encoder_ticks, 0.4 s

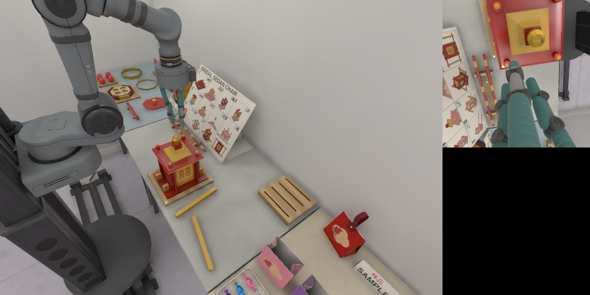R joints 25 -20 -6 123 -24 73 33, 430 -107 1014, 0 -6 -100, -84 -54 4, 28. Torso joints 720. Base. Camera 146 -699 1505, 46 55 -70, 80 -60 5
2337,1821,1985,3451,1772,2880,2422,28,720,0,0,2048

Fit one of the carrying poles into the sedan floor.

2178,1793,2053,3429,1756,2846,2552,28,720,0,0,2048
